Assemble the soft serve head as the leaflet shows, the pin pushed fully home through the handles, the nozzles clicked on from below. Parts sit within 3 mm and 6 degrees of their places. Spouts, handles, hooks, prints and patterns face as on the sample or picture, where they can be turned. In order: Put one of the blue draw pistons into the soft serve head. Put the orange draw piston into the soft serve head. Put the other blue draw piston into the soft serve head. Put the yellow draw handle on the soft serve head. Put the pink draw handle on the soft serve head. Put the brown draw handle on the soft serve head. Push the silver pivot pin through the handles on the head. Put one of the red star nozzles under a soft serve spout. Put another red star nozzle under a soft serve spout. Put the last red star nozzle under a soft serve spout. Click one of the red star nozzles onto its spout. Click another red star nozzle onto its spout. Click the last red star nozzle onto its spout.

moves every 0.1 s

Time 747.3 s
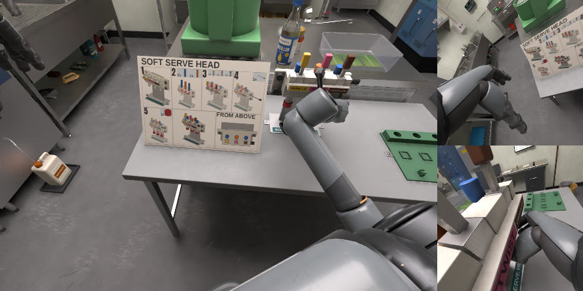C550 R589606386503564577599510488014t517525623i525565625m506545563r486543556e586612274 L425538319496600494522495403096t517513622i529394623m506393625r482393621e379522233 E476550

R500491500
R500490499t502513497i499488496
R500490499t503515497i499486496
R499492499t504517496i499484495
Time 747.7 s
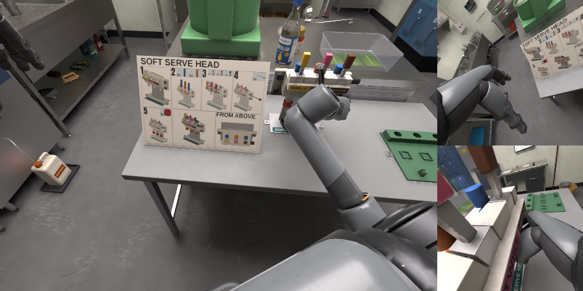C550 R589604386503564577599510488013t514526623i525565625m506545563r486543556e586611275 L425538318496600494522495403096t517513622i529394623m506393625r482393621e379521233 E476550

Rt506519495i499482494
Rt507521494i498480492
Rt507522494i498479492
Rt508522494
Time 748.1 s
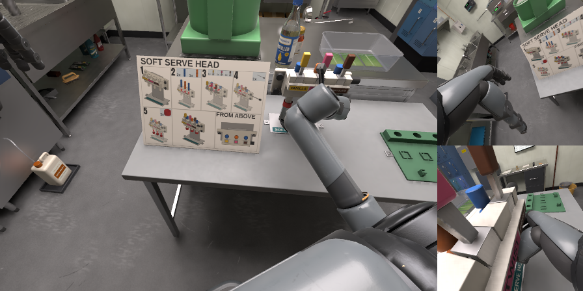C550 R589604386503564577599510488012t513526623i525564625m506545563r486543556e586611275 L425538318496600494522495403096t517513622i529394623m506393625r482393621e379521233 E476550

hold
R499498498
R499501498
R499503499
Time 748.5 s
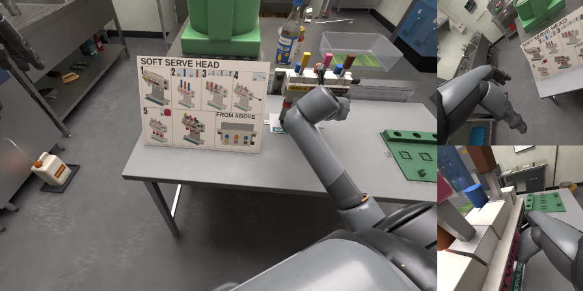C550 R589604386503563577599510488012t514526623i525564625m506545563r486543556e586611275 L425538319496600494522495403096t517513622i529394623m506393625r482393621e379522233 E476550

R500505499
R500505499
Rt507519494i498482493
Rt506512497i499488496
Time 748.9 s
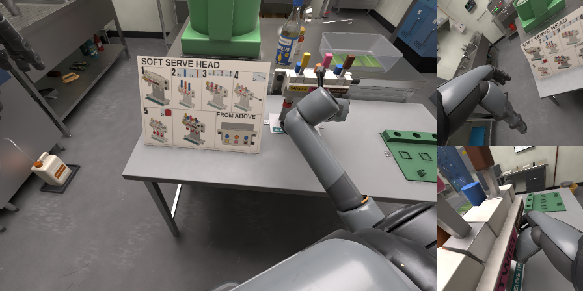C550 R589605386503563577599510488013t517526624i525565625m506545563r486543556e586611274 L425538319496600494522495403096t517513622i529394623m506393625r482393621e379522234 E476550

Rt505514496i499486495
Rt504518495i499483494
R500499500t503520494i498481493
R500496500t503522493i498479492
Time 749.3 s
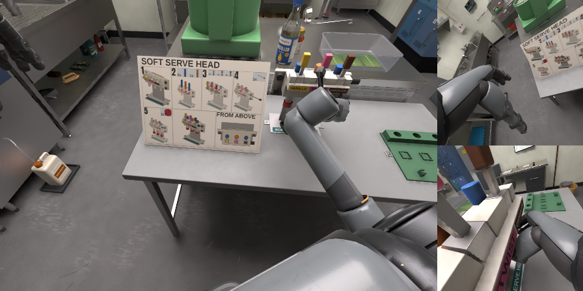C550 R589605386503564577599510488013t518526623i525565625m506545563r486543556e586611274 L425538319496600494522495403096t517513622i529394623m506393625r482393621e379522233 E476550

R500494501t503519495i499482494
R500492500t503512497i499488496
R499495500t505514497i499486496
R499499500t504511497i499488496
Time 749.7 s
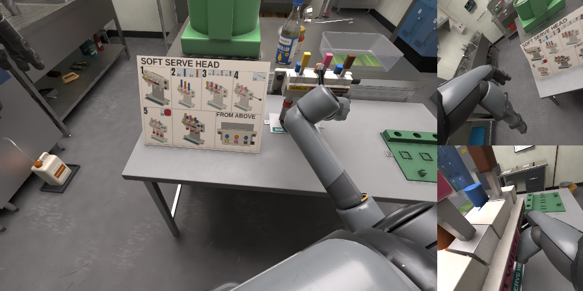C550 R589604386503564577599510488013t516526623i525565625m506545563r486543556e586611275 L425538319496600494522495403096t517513622i529394623m506393625r482393621e379522233 E476550

R499500499t502504499i500496499
Rt500499500i500501500
Rt500499500i500501500
Rt500498500i500501500
Rt500498500i500502500
Rt500495500i500505500m500499502r500499502
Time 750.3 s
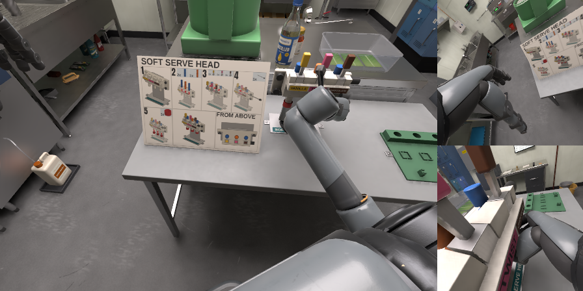C550 R589604386503563577599510488017t516523623i525568625m506545563r486543556e586611275 L425538319496600494522495403096t517513622i529394623m506393625r482393621e379522233 E476550

R500500500t501495500i501506499m500499505r500499505
Rm500500506r500499505
Ri500502500m500500506r500499505
Rm500500506r500499505
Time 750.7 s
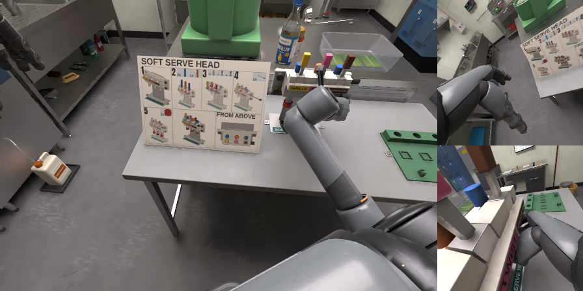C550 R589604386503564577599510488024t517519623i526574624m506545569r487542561e586611275 L425538319496600494522495403096t517513622i529394623m506393625r482393621e379522233 E476550

Rm500499505r500499505
hold
Rm500500502
Rr500500501
R500500499
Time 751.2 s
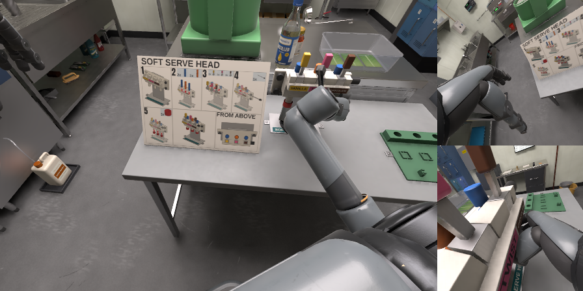C550 R589604386503564577599510488024t517519623i526574625m506544575r487541566e586611275 L425538319496600494522495403096t517513622i529394623m506393625r482393621e379522233 E476550

R500501496
R500503491
R499506482501497500500e507500476
R497508474502493501500e511499461
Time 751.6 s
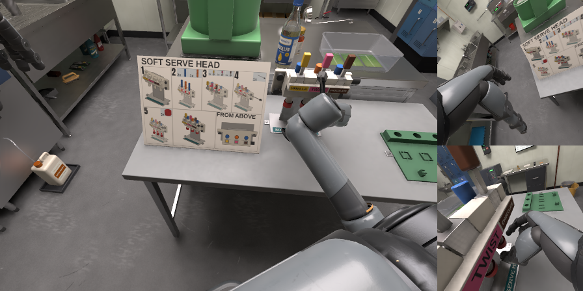C550 R588607380500563578599510492024t517519623i526574625m506544575r487541567e587612269 L425539319496600494522495403096t517513622i529394623m506393625r482393621e379522233 E476550

R497509470504488502500
R496508472505484502500
R494508477505483502500
R493508481506483502500e508485453
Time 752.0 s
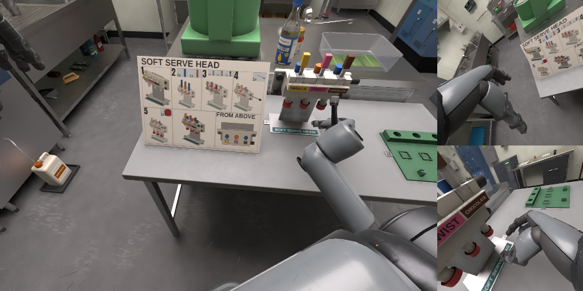C550 R585610369480557580598512516024t517519623i526573625m506544575r487541567e591609247 L425538319496600494522495403096t517513622i529394623m506393625r482393621e379522234 E476550

R492509486506483502500e508483459
R491510490506483502500e506483467
R491509494506483502500
R490509498505483502500
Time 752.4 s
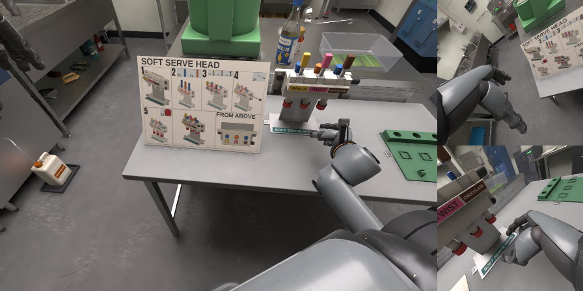C550 R580614365458550576590512541024t517519623i526573625m506544575r487541567e594602232 L425538319496600494522495403096t517513622i529394623m506393625r482393621e379522234 E476550

R490509501505483502500
R490510504506483502500t500503500i500497500
R490510506506483503500t500508500i499491500
R490509508505483503500t500512500i499488500
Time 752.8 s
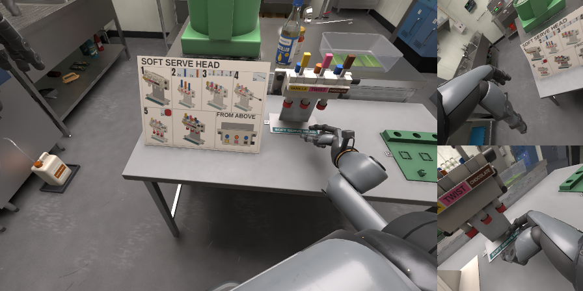C550 R575618367438542566576511564017t517523623i525568625m506544575r487541567e598597230 L425538319496600494522495403096t517513622i529394623m506393625r482393621e379522233 E476550

R491508510505482502500t500511500i499494500
R491508512506483502500t500503500i499495500
R492507513506483502500t500502500
R493506514505483502500i499495499
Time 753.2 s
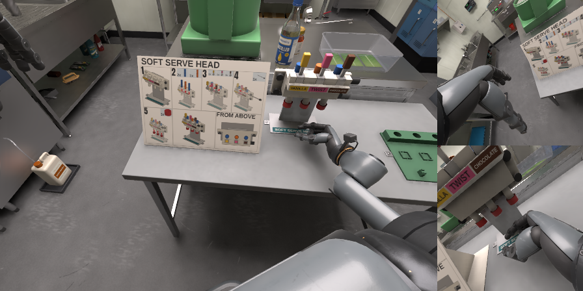C550 R571621372421535551556506583007t517530623i525562625m506544575r487541567e607590239 L425538319496600494522495403096t517513622i529394623m506393625r482393621e379522233 E476550

R494506514505483502500t501509498i499489497m500500498r500500498
R496505513505483502500t501500500i500499500m500500501r500499500
R498503513505484501500t500500501i500503500m500500501
R499502512505485501500t499497501m500500501r500500501e507488533
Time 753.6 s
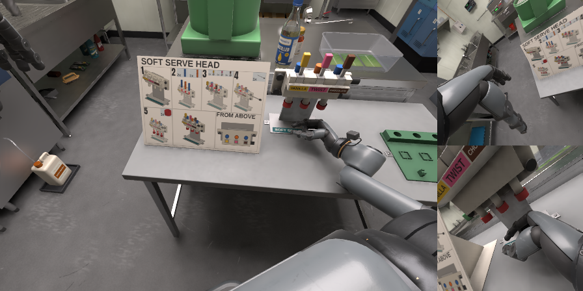C550 R568623377410529532533501594004t517532624i525559624m506544575r487540566e615582254 L425538319496600494522495403096t517513622i529394623m506393625r482393621e379522233 E476550

R499501508504489501500e503494524
R500501504502493501500i500501501
R500500502
hold
